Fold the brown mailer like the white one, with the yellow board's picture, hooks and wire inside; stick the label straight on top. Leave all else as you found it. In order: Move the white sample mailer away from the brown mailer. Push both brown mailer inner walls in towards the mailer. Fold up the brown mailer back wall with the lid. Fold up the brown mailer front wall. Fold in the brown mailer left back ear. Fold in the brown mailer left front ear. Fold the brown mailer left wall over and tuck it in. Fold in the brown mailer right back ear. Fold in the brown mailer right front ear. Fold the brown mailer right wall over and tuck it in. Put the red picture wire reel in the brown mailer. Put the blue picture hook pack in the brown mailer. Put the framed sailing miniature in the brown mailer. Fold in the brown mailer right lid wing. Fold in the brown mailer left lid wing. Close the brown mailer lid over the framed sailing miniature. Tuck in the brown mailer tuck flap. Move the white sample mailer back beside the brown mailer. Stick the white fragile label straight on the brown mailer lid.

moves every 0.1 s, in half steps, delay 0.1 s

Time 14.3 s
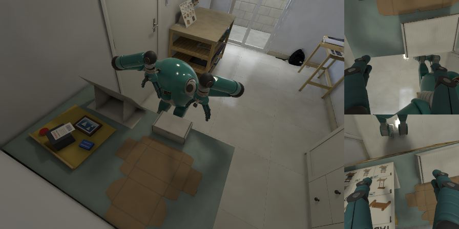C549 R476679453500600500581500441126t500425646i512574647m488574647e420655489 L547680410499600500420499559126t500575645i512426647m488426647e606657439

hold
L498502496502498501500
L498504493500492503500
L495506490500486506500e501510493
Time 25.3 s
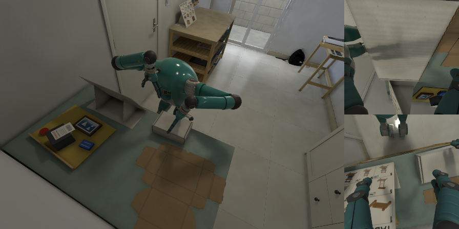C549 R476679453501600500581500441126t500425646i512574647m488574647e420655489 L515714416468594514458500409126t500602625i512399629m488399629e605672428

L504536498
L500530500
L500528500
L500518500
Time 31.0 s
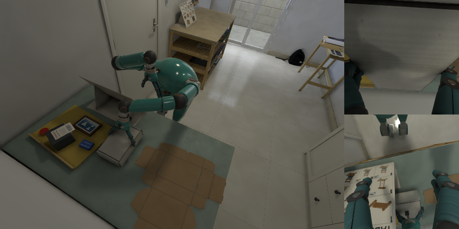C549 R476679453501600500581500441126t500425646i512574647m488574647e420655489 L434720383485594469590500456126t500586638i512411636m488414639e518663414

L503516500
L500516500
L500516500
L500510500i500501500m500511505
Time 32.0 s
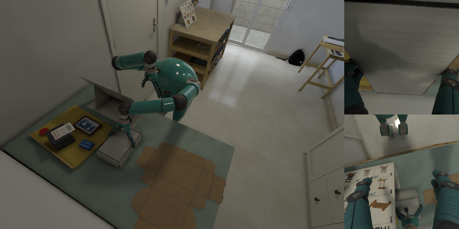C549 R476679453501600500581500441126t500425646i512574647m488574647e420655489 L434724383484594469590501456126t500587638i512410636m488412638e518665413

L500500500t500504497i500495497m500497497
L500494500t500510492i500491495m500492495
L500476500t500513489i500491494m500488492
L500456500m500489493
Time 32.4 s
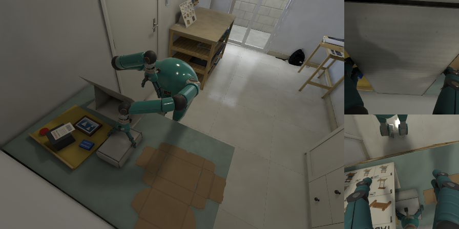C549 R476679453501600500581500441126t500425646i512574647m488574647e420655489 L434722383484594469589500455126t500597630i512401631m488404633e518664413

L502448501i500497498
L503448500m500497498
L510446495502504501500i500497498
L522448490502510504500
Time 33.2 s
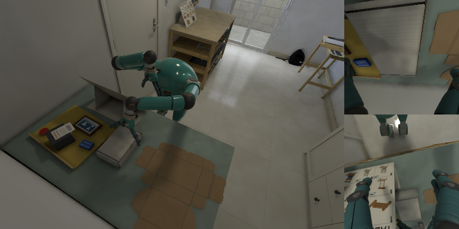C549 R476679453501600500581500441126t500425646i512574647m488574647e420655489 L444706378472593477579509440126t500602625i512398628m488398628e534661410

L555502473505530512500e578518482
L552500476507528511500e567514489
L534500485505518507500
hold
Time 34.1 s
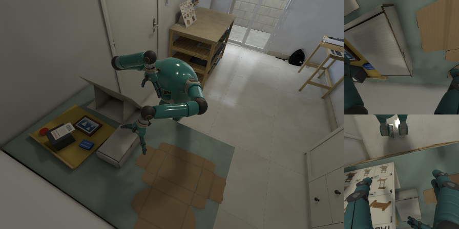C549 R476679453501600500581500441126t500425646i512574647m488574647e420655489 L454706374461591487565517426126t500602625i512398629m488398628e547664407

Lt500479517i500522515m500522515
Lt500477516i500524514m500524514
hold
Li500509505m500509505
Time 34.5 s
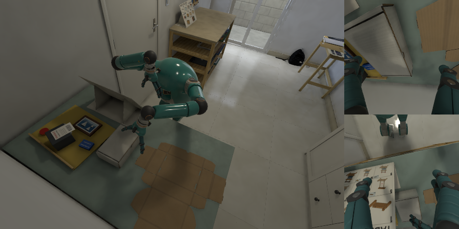C549 R476679453501600500581500441126t500425646i512574647m488574647e420655489 L454706374461591487565517426126t500584641i512417642m488417642e547664407

Lt500497502
hold
hold
hold
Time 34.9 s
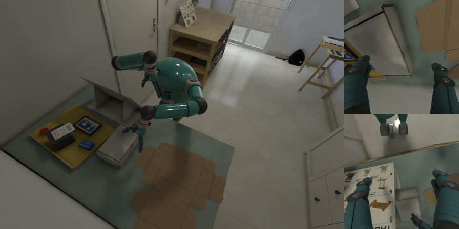C549 R476679453501600500581500441126t500425646i512574647m488574647e420655489 L454706374461591487565517426126t500575645i512425647m488425647e547664407

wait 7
B500501500
B500502500
B499505501
B498509502
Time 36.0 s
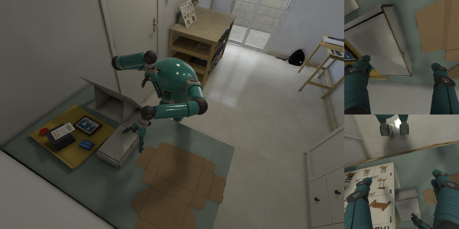C549 R476679453501600500581500441126t500425646i512574647m488574647e420655488 L455706373461591487566517426126t500575646i512426647m488426647e547664406

B498512503
B497515504
B496519504
B495522505
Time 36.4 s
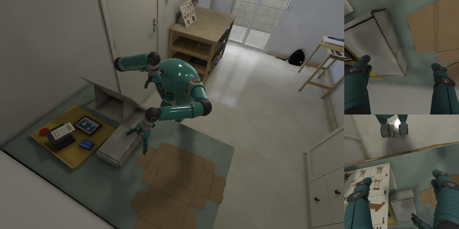C549 R482679450501600500582500442126t500425646i512574647m488574647e425655486 L461707370461591486566517427126t500575646i512426647m488426647e553664405

B495525506
B495527506
B494530506
B493532507
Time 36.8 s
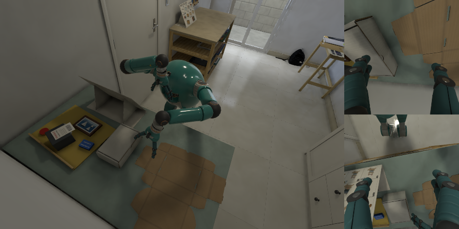C549 R496679444501600500583500444126t500425646i512574647m488574647e439655478 L476707364462591486568517428126t500575646i512426647m488426647e568664400

B493534508
B493536509
B492537509
B492538509
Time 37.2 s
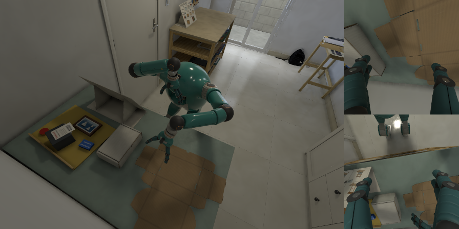C549 R510679438501600500584500446126t500425646i512574647m488574647e450655472 L493706357462591485569517430126t500575646i512426647m488426647e581664396

B492539508
B492539509
B492539509
B492539509
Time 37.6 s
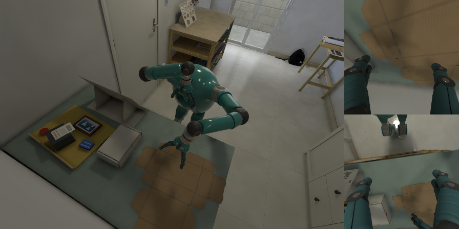C549 R528679431501600500585500448126t500425646i512574647m488574647e468655463 L513707350462591484571517432126t500575646i512426647m488426647e601664391

B492539509
B492538509
B492537508
B492535508
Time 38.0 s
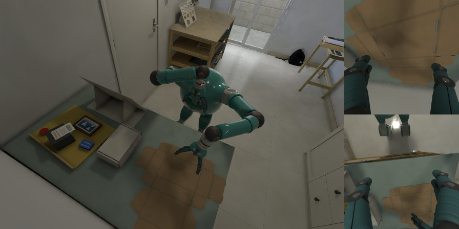C549 R547679424501600500587500450126t500425646i512574647m488574647e485655455 L534706343463591483573517434126t500575646i512426647m488426647e620664386

B493533508
B494531507
B494529506
B494527506
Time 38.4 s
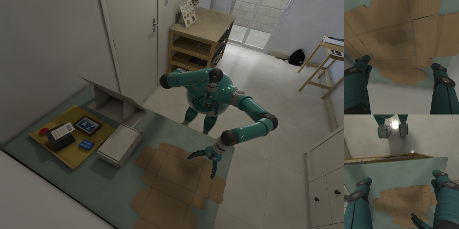C549 R562679419500600500588500452126t500425646i512574647m488574647e501655448 L551706337463591482574517435126t500575646i512426647m488426647e637664382

B495524506
B496521505
B497517504
B497514503
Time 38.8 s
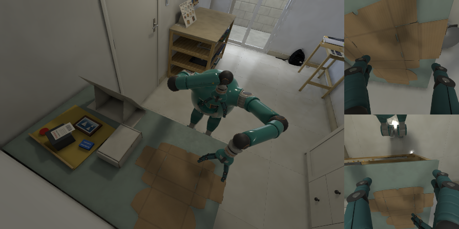C549 R574679415500600500589500453126t500425646i512574647m488574647e512655443 L564706334463591481575517436126t500575646i512426647m488426647e650664380

B498511502
B498508502
hold
hold
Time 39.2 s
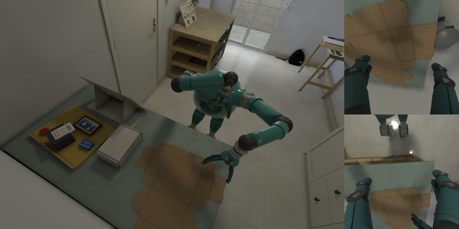C549 R579679414500600500589500454126t500425646i512574647m488574647e517655441 L569707332464591481576517437126t500575646i512426647m488426647e655664379

hold
hold
hold
hold
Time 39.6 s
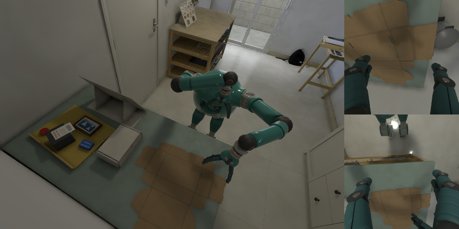C549 R578679414501600500589500454126t500425646i512574647m488574647e518655441 L569706332464591481576517437126t500575646i512426647m488426647e655664379

hold
hold
Rt500508500i500492500m500492500 L496512486495498506500t500492500i500509500m500509500
Rt500512500i500488500m500488500 L491522474489496509500t500488500i500512500m500512500
Rt500511500i500489500m500489500 L489528467487496512500i500510499m500510499
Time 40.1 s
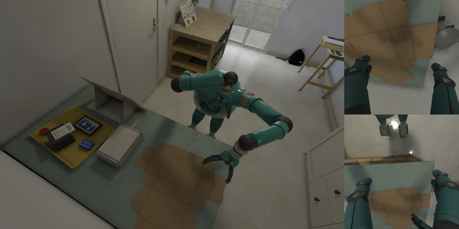C549 R578679414501600500589500454122t500430646i512569647m488569647e518655441 L568708330461590479576518437122t500570646i512431648m488431648e656665378

Rt500509499i500490499m500490499 L489526467487496512500t500492499i500510499m500510499
Rt500507500i500489500m500489500 L489526467487496512500t500493499i500511499m500511499
Rt500506500i500491500m500491500 L489526467487496512500t500494500i500510500m500510500
Rt500506500i500495500m500495500 L489528467485496514500t500494500i500505500m500505500
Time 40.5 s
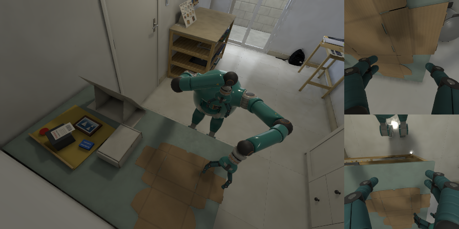C549 R578679414501600500589500454098t500441646i512556647m488556647e518655441 L566713324455584470576518438100t500560646i512443647m488443646e658668378

Rt500503500i500501500m500501500 L489528467485496514500i500501500
Rt500504501i500494500m500494500 L488526468487496512500t500496501i500507500m500507500
Rt500499500i500498500m500498500 L488528468487496512500t500501500i500501500m500501500
Rt500502500 L488528468487498512500t500499500i500502500m500502500
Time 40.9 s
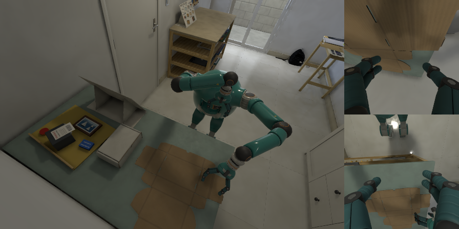C549 R578679414501600500589500454089t500446646i512552647m488552647e518655441 L563718317448576461576520438088t500555646i512449646m488449646e659673376

Rt500515499i500490500m500490500 L489526467489498509500t500497499i500498500m500498500
Rt500502500i500501500m500501500 L489526467495498506500
L488528471
L490534478
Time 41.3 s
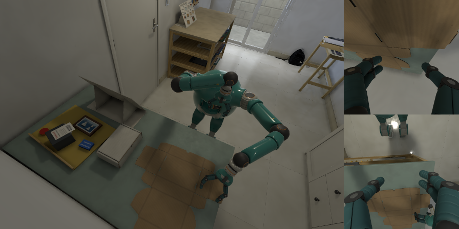C549 R578679414501600500589500454073t500454646i512545647m488545647e518655441 L560724310444570455575521438085t500552645i512450647m488450647e657677375

Rt500498499 L495536485
L498524493
hold
L500500500
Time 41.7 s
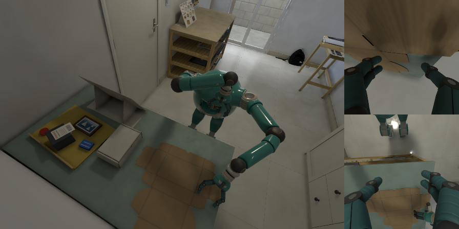C549 R578679414501600500589500454084t500449646i512550647m488550647e518655441 L558731306444569455575521438085t500551645i512450647m488450647e654681374

hold
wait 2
R501502496498500499500
R501504490498500496500
R499506486495500493500e489500504
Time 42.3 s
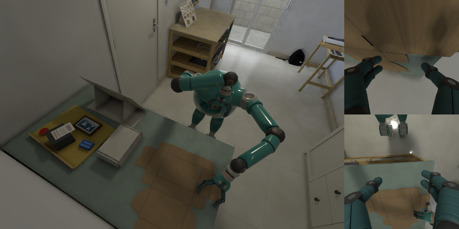C549 R578680413501600500589499454084t500449645i512550647m488550647e518655441 L558731306444569455575521438085t500551645i512450647m488450647e654681374

R498506480494502492500e484500507
R497506476492502491500e484500507
R496510471491500489500e479500509
R494510464488500487500e475506508
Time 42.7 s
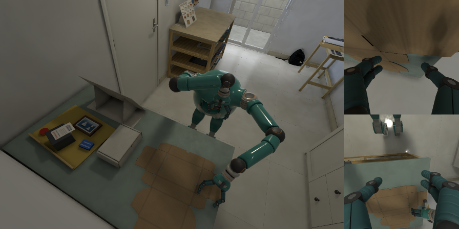C549 R578681409507600495588491454084t500449645i512550647m488550647e515655442 L558731306444569455575521438085t500551645i512450647m488450647e654682374

R494510458486502485500e474506509
R491512453485502484500e471504512
R486510449482500484500e467506514
R481510445479500485500e466506515
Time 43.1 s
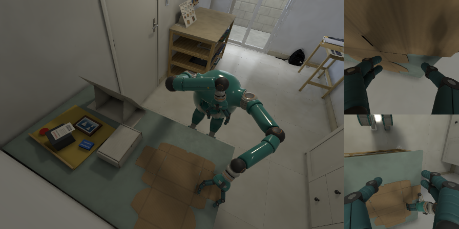C549 R577683399518597484586477455084t500449645i512550647m488550647e509656444 L558731306444569455575521438085t500551645i512450647m488450647e654682374

R475508440476500485500e463506519
R469508434473500485500e461508522
R463506432469498487500e457508526
R456504431466498487500e457510526
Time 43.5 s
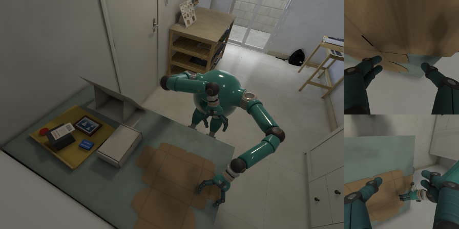C549 R571685385528590467583460461084t500449645i512550647m488550647e502658448 L558731306444569455575521438085t500551645i512450647m488450647e654682374

R449502430465498489500e454514529
R441502431462498492500e454514532
R434498433460498495500e455510538
R427498438459498496500e452516541
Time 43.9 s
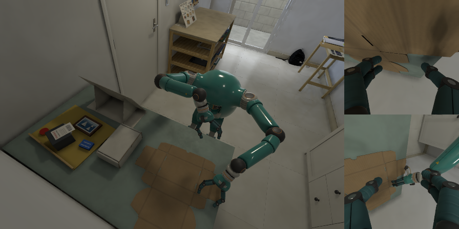C549 R558685368535574442580444477084t500449645i512550647m488550647e490661456 L558731306444569455575521438085t500551645i512450647m488450647e654681374

R419496444456496499500e454516542
R412494452453496502500e454514548
R407494461454496505500e457516547
R404494471454496508500e459516552
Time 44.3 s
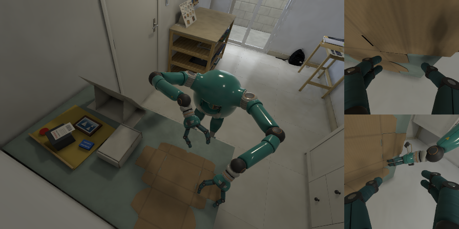C549 R542684358536555425581441496084t500449645i512550647m488550647e483663463 L558731306444569455575521438085t500551645i512450647m488450647e654681374

R401492481451498511500e459516557
R401490492450498512500e462518557
R405486500450498515500e468514556
R412480511450498515500e472514555
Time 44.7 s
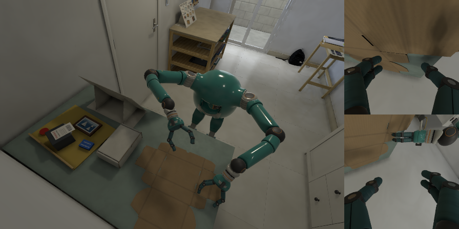C549 R521682354534528410585451517084t500449645i512550647m488550647e474667475 L558731306444569455575521438085t500551645i512450647m488450647e654681374

R425472520450494512500e477514549
R445464527453488509500
R474462528461482506500e488512526
R506462524472476502500e495508509
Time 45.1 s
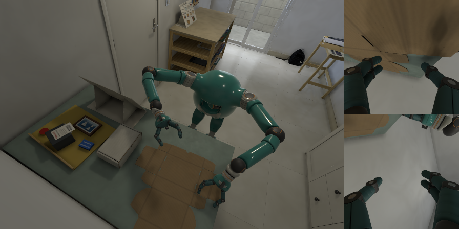C549 R507675359539499408587468537084t500449645i512550647m488550647e469669485 L558731306444569455575521438085t500551645i512450647m488450647e654682374

R528472519483470501500e501502496
R541480517492468501500e505498485
R545494515502468501500e506500481
R545504512510468503500e507498482
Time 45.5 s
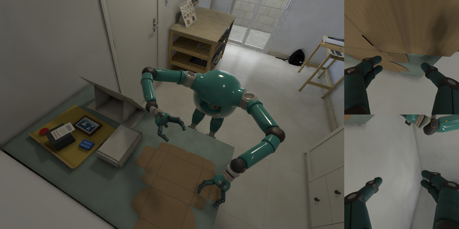C549 R513669364558489419577474558084t500449645i512550647m488550647e469670485 L558730306444569455575521438085t500551645i512450647m488450647e654681374

R543514511518470507500e509496477
R539522510523474509500e510494479
R531536510529478512500e508498481
R522542508532482514500e510496479
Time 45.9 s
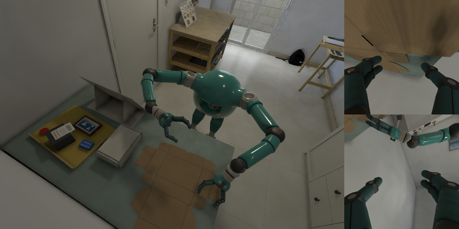C549 R523673366574503432565468569084t500449645i512550647m488550647e471669481 L558731306444569455575521438085t500551645i512450647m488450647e654681374

R512548508534488516500e510496479
R503552505537492518500e511494481
R495556503538498520500e510496482
R486552501539504522500e511492481
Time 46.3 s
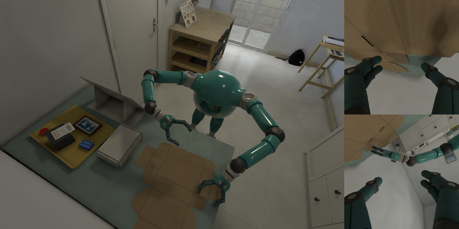C549 R525685368577529443564459565084t500449645i512550647m488550647e473669477 L558731306444569455575521438085t500551645i512450647m488450647e654682374

R476554500539508522500e511494481
R470552498536514523500e510496482
R461548496534518521500e509500484
R456542496533522523500e510496485
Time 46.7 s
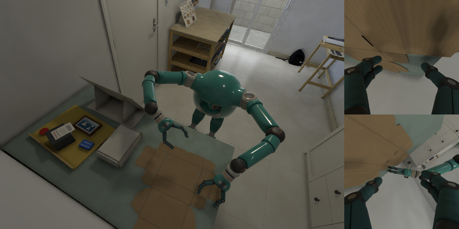C549 R519697368566556449575454548084t500449645i512550647m488550647e475668473 L558731306444569455575521438085t500551645i512450647m488450647e654681374

R453540497532524522500e510496485
R451532495527526521500e509498487
R451528495523528519500e508498488
R450524497520530520500e508496488
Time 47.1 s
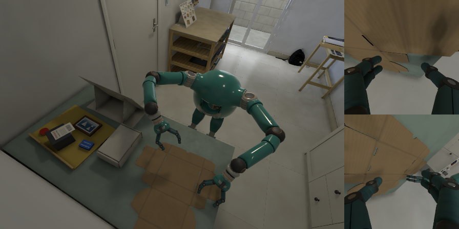C549 R508705368547575454588459523084t500449645i512550647m488550647e477667470 L558731306444569455575521438085t500551645i512450647m488450647e654681374

R450518497518528518500e509494489
R453514497517528517500e509496489
R456510496513528516500e508496491
R459508499510526513500e504500495
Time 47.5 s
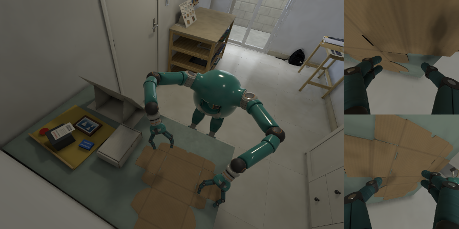C549 R497709367527586457595469499084t500449645i512550647m488550647e478667467 L558731306444569455575521438085t500551645i512450647m488450647e654681374

R463504500508522512500e505498494
R467502498507520511500e506496492 Le500490500
R473500498505518510500e505498494
R479500500505514507500e504500495
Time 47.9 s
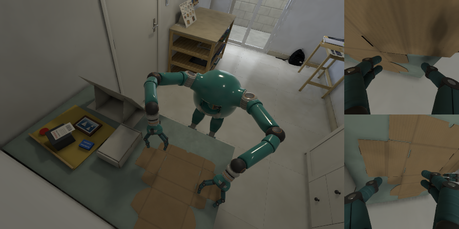C549 R488710367511590458596479480084t500449645i512550647m488550647e480666465 L558731306444569455575521438085t500551645i512450647m488450647e653680374

R483502501503510505500
R487500500502508504500
R492500501
hold
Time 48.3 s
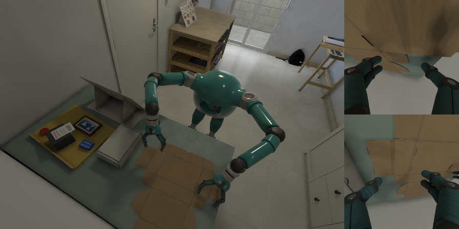C549 R486710367506591460595482474084t500449645i512550647m488550647e480666465 L558731306444569455575521438085t500551645i512450647m488450647e653681374

hold
hold
R491518474485504503500
R482538448468506507500
